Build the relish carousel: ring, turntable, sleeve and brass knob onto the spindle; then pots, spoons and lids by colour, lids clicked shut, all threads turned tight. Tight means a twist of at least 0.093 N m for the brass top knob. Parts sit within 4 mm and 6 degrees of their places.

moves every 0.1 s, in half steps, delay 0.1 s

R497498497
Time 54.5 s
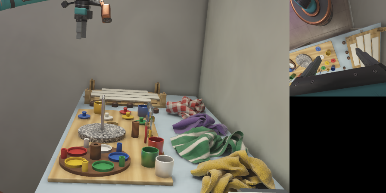C513 R435527651500600500502500600110

R501494493501498498500
R507486482501494496500
R522490458501488490500
R539502428500482487500
R553522403501476483500
R563540388501470480500
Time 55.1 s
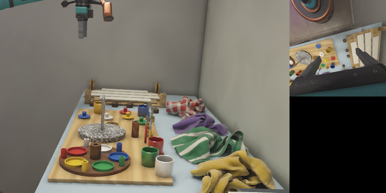C513 R438526646504600500496500600110

R565550382502468476500
R565558382502468476500
R565564385505468475500
R564568386505468475460
R564574389506468477460
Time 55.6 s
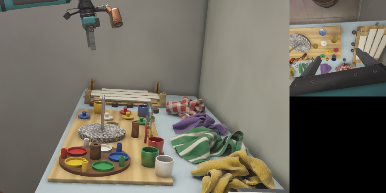C513 R452536624517598505475499597110

R562578392506468477460
R559582395508468478476
R556584399509468476500
R555588403511468478500
R554594407512468479500
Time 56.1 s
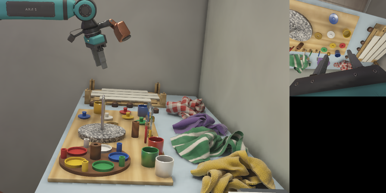C513 R465553602530594517453499588059

R550600412512468479500
R547606419514468480500
R539610428513470482500
R533612442513470485500
R522598458512476486500
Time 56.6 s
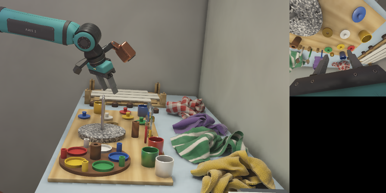C513 R476574585537587533434499575059

R513576475509482489500
R505546488506488492500
hold
hold
hold
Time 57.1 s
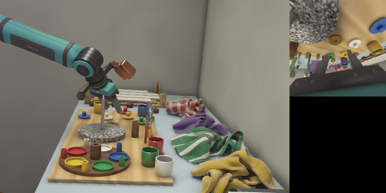C513 R479589579538582544425500566059

hold
R499498502
hold
R497498503
R497496503
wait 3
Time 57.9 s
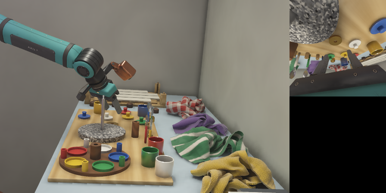C513 R479589580538582544424500565059

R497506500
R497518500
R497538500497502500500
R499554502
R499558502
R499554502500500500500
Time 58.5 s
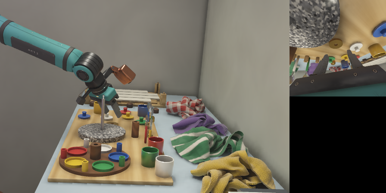C513 R479594580538582543425500566059

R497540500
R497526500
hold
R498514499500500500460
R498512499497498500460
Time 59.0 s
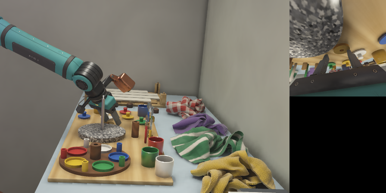C513 R479601580538582544425500566059

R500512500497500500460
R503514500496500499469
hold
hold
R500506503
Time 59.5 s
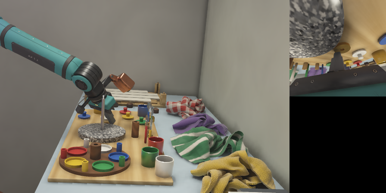C513 R479601579539581543425500566000

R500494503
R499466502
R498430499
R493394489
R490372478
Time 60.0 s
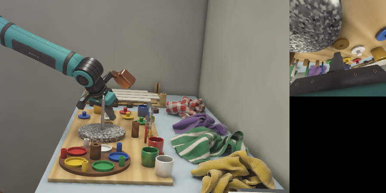C513 R479595579538582543425500566000

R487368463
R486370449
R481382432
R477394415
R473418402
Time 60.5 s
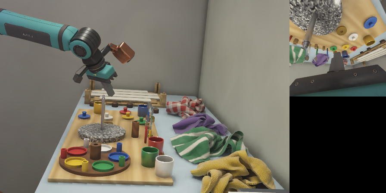C513 R477570570538582543425500566000

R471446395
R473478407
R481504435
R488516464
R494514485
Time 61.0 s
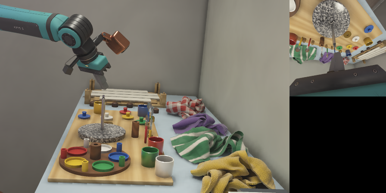C513 R472562552538582543425500566000

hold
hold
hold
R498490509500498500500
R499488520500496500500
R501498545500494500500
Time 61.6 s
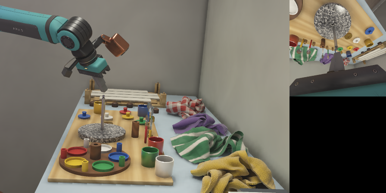C513 R472563551538582543425500566000

R503516571500490500500
R505540590500488500500
R506558599500486500540
R506574599500486500540
R504584595500486500540
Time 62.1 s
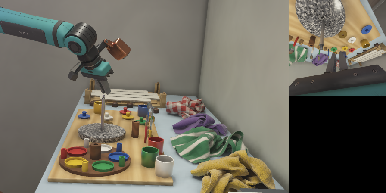C513 R473570566534582546420500560021

R501588579500486500527
R501586564500488500500
R499570541501490498500
R499552523
R498528509
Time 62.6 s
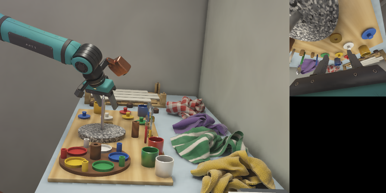C513 R474588580530582548415500552059

R497512503500498500500
hold
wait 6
R498496499
hold
hold
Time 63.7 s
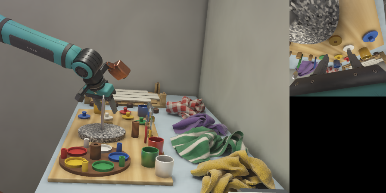C513 R474589580530582549414500552059

hold
R499506502
R499518502
R499538502
R497552500
R497558500
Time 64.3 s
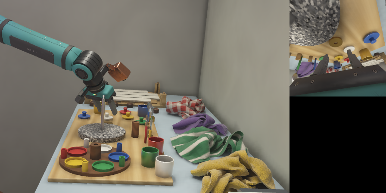C513 R474592580530582549414500552059

R497554500
R499540502
R499524502
R499512502
hold
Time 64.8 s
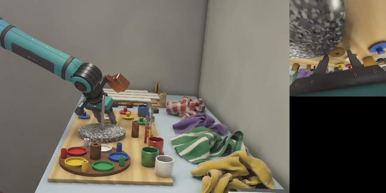C513 R474602580530582549414500552059

R497500500
hold
R497500500500500500500
hold
R497500500500500500460
R497500500500500500460
R500500500500500500460
R500500500500500500490
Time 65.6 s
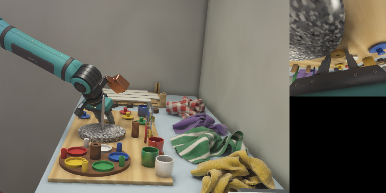C513 R474603581530582549414500552045

R500492500500500500490
R500480500500500500490
R500466500
R497456500
R497460500
hold
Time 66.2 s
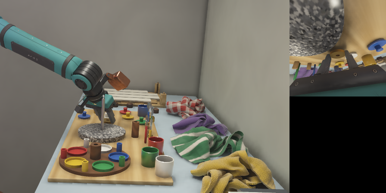C513 R474599580530582549414500552045

hold
hold
hold
R497484500
R497470500
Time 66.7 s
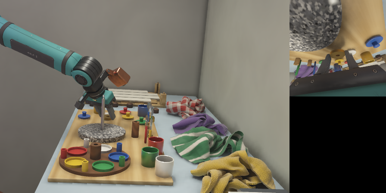C513 R474596580530582549414500552045

R497442495
R496418489
R495396475
R494386461
R494386445
